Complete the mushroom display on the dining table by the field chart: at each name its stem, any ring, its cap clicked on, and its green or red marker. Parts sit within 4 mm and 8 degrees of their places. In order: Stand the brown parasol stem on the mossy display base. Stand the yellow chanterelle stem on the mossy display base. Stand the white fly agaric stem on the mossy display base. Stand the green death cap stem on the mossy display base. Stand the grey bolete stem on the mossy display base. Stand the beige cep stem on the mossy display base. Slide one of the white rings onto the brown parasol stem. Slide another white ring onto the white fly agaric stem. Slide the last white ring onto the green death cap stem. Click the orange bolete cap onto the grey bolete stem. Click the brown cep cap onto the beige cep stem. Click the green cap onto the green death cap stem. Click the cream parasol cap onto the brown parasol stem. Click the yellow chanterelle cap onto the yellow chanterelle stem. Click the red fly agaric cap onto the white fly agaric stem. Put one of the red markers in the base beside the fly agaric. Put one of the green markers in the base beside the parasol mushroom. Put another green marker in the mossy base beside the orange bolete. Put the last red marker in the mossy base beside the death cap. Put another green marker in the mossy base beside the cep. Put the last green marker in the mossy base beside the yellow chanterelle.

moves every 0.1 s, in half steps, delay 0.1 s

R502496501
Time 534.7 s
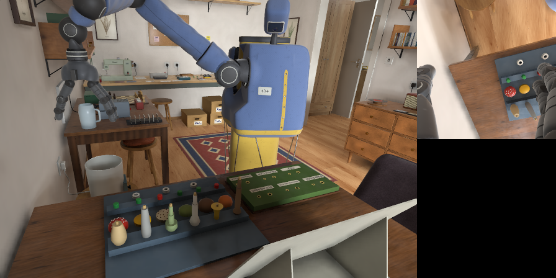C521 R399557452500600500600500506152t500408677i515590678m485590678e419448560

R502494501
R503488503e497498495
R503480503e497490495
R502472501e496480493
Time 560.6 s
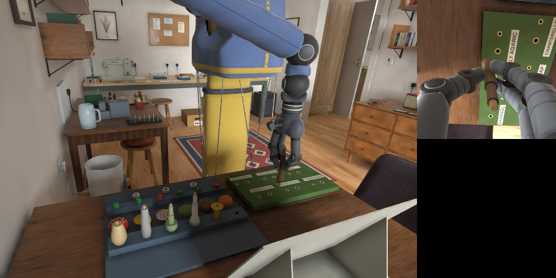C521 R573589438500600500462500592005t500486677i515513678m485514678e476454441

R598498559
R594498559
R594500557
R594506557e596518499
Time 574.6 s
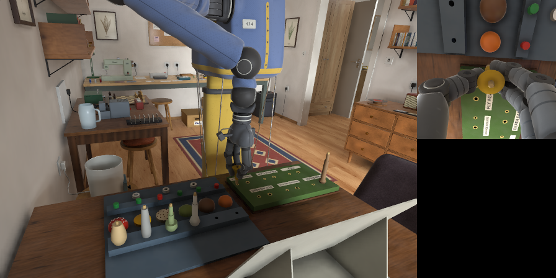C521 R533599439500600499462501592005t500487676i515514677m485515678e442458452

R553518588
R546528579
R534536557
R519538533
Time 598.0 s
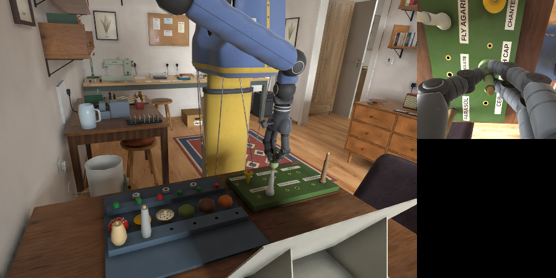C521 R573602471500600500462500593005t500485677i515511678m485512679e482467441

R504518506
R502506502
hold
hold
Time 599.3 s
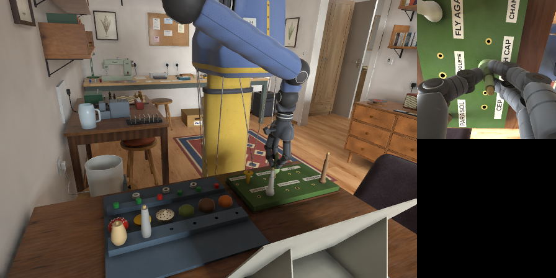C521 R574607472497600502462498592005t500485677i515511678m485512679e485470441

R500506502e500502500
R502506502e498504500
R502508502e496506500
R500508502
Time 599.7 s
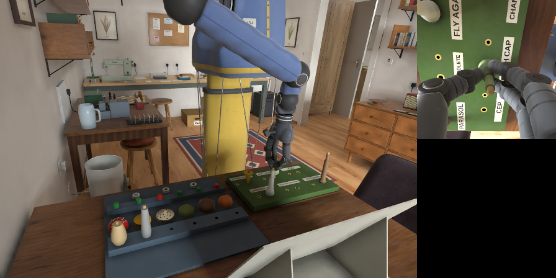C521 R574609472497600502462497592005t500485677i515511678m485512679e486471441

R500506502
R500506504
R502506504
R502506502
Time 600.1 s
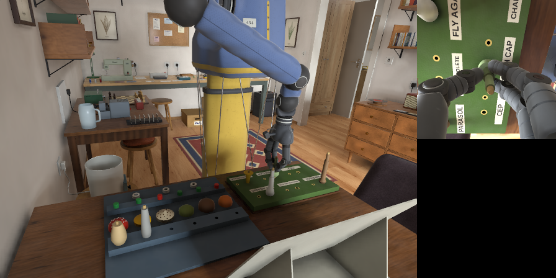C521 R573611472497600502462497592005t500485677i515511678m485512679e487472441

R502504502
hold
R500498502
hold
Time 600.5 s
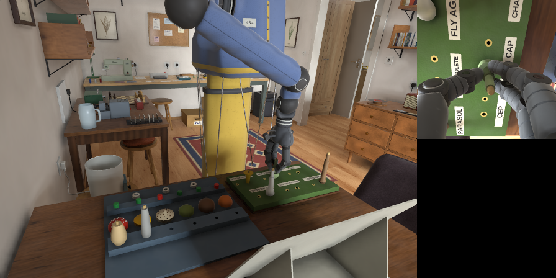C521 R574612472497600502462497592005t500485677i515511678m485512679e487473441

hold
Rt500502499i500498499m500497499
Rt500501500i500499500m500499500
Rt500498500i500502500m500502500
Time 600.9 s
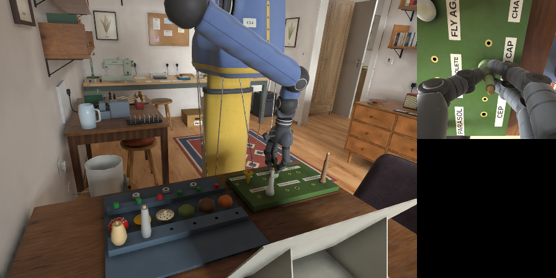C521 R574612472497600502462497592005t500484677i515511678m485512679e487473441

Rt500497500i500503500m500503500
Rt500496500i500505500m500504500
Rt500492500i500510500m500510500
Rt500485500i500517500m500516500
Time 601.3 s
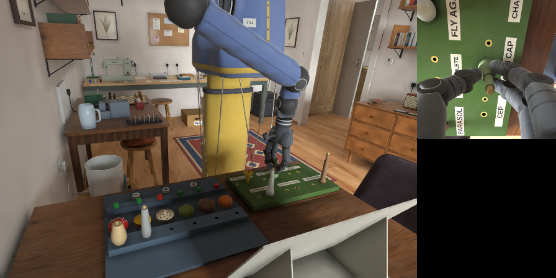C521 R573612472497600502462497592015t500479677i515517678m485517679e486473441

Rt500484500i500518500m500518500
Rt500489500
hold
Rm500502500
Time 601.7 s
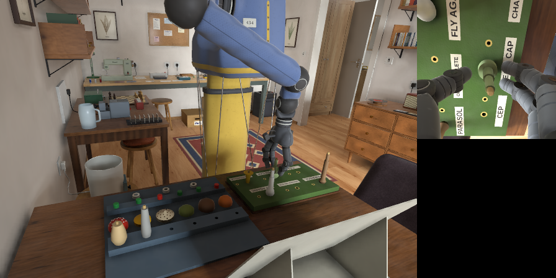C521 R573612472497600502462497592047t500464677i515534678m485534679e487473441

Rm500500499
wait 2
R502490502
R502476502
R500456502
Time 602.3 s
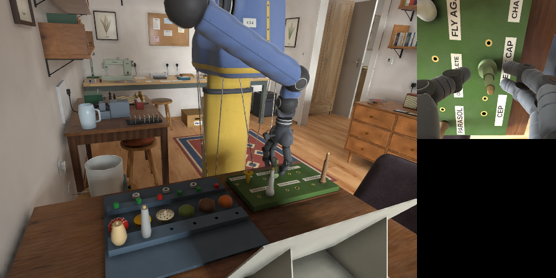C521 R574610472497600502462498592048t500464677i515534678m485534678e486471441

R500436502
R490428494e474452499
R473432481500500500500e450448501
R449444464e426454508
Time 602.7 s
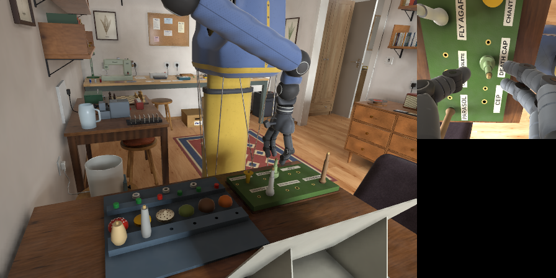C521 R571596469498600501462498593048t500464677i515535678m485534678e480462441

R430456448e408462515
R420466438500500500500e399468521
R416478438e399480525
R416482436e405484529
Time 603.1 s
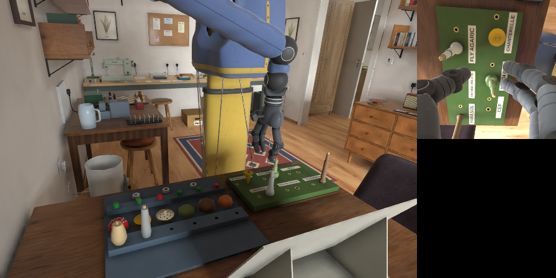C521 R554589457498600501462498593048t500464677i515535678m485534678e460454445

R416486434498498500500e405486533
R416488434e409488535
R414488437e419488534
R416488434e425488534
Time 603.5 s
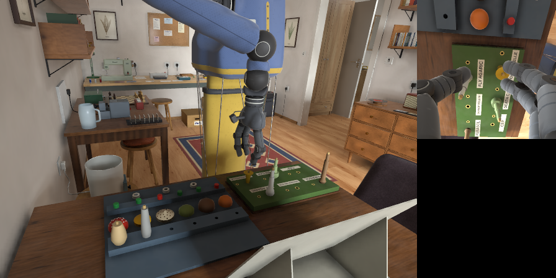C521 R535587442499600501461499592048t500464677i515535678m485534678e441451452

R414492434498502500500e431496536
R414490433e435496536
R414490435498500500500e437494536
R414490435e445498534
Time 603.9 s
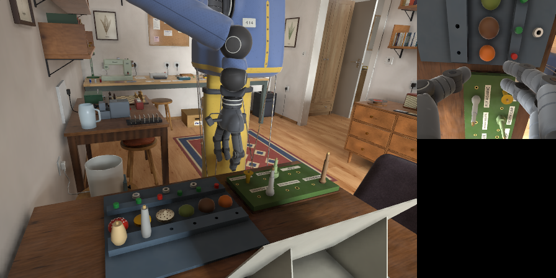C521 R516585427499600501462499592048t500464677i515535678m485534678e426449460

R416490434498500500500e451496531
R416488434
R416488434
R412490433498500500500
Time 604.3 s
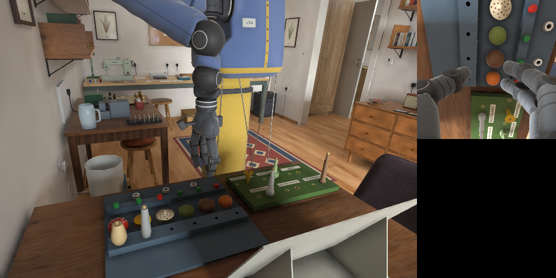C521 R497584412500600501462499592048t500464677i515535678m485534678e417449467

R414490433e475498519
R414492437e484498512
R416496434e488502508
R414506437e492506504
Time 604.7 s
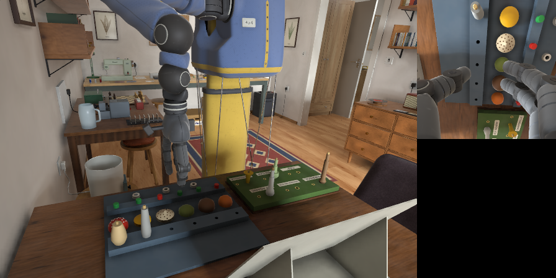C521 R477583398500600501461499592048t500464677i515535678m485534678e412448470

R418512438
R430522448
R453530465496500500500
R473528481
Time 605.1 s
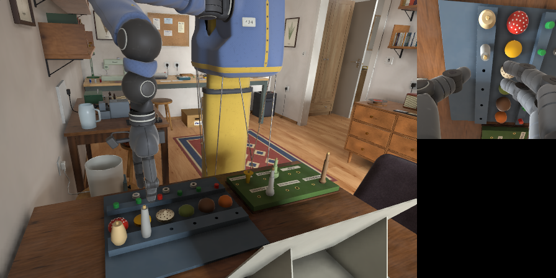C521 R462588386500600501461499592048t500464677i515535678m485534678e412451470

R490522494
R498510500
hold
hold
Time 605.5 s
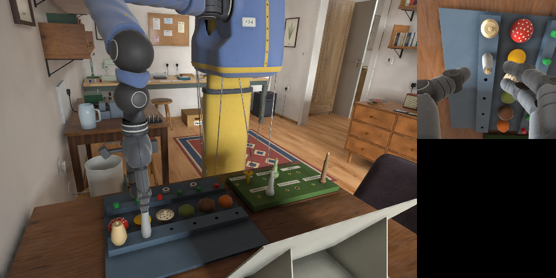C521 R461592385500600500461500592048t500464677i515535678m485534678e413452469

hold
R502498502
hold
hold
R502496504
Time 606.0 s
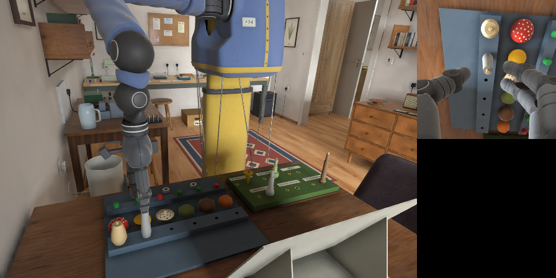C521 R461592385500600500461500592048t500464677i515535678m485534678e413452469

hold
R502496502
R502496502
R502498504t500505500i500495500m500496500
R502510504t500506500i500494500m500495500
R502524504t500506500
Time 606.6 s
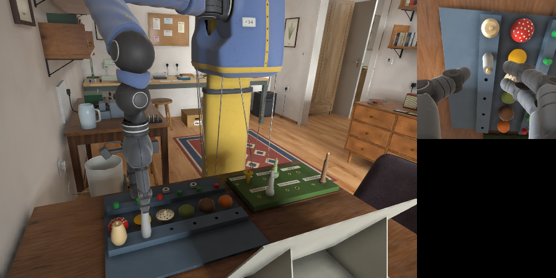C521 R461592385500600500461500592044t500466677i515532678m485533678e413453469

R502542504t500506500i500494500m500495500
R502554504t500506500i500494500m500495500e523526481
R502556504t500506500i500494500
R500546502t500506500i500494500m500495500
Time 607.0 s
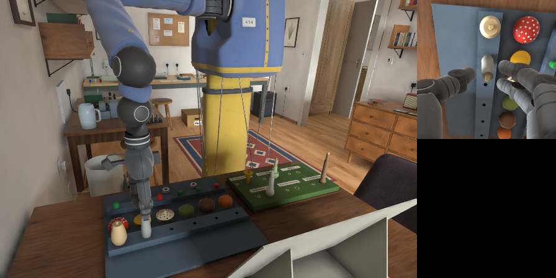C521 R461603385500600500461500592030t500474677i515525678m485527678e417458466

R500532504t500506500i500494500m500495500
R502520506t500506500i500494500
Rt500506500i500494500m500495500
R500498502t500506500i500494500m500495501
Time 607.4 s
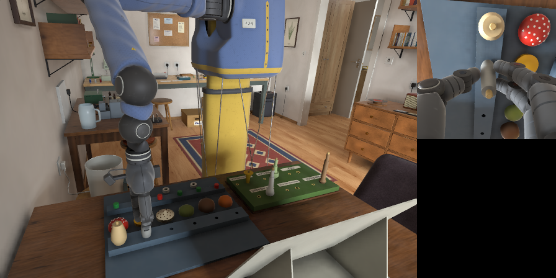C521 R461610385500600500461500592017t500481677i515518678m485522678e418460466

Rt500500499i500498499m500501500
Rt500504498i500498499m500498499
Rt500506497i500496498m500496498
Ri500497499
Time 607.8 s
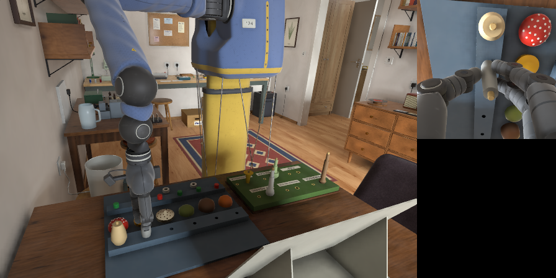C521 R461610385500600500461500592014t500483677i515516678m485521678e418460465

hold
Ri500497499
hold
R502494504
R502484504
R502472502
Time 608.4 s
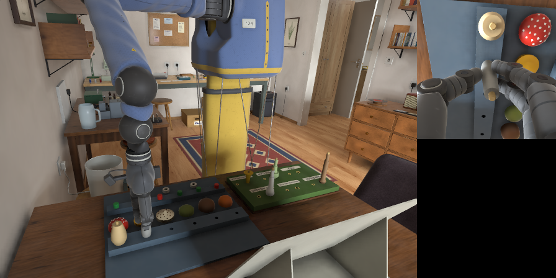C521 R461609385500600500461501592013t500483676i515516678m485521678e418460466

R502460502
R506450504
R522442513
R545442525e500476498
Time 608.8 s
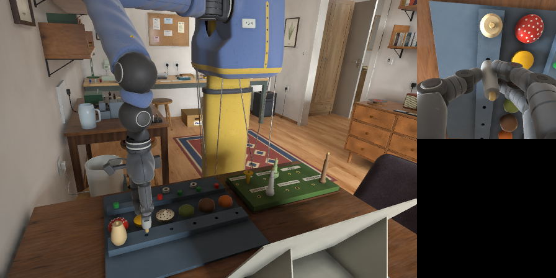C521 R463600386500600499462501592013t500483676i515516678m485521678e415456468

R569448538e508476494
R587456547
R594466551
R596470551502500500500
